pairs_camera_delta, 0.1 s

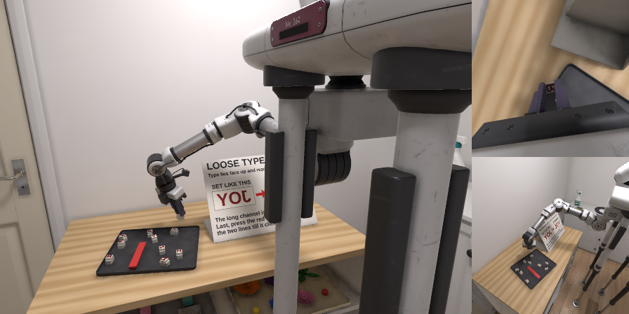R -215 210 1147, 26 82 51, 77 14 -62, 18. Base. Camera 1358, -3 -97 -25

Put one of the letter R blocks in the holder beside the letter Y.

position x=+27 y=-20 z=+56 rotation rx=+0.5 ry=+6.8 rz=+2.0 grip=-18 | base forward=+0 left=+0 turn_left=+0.0
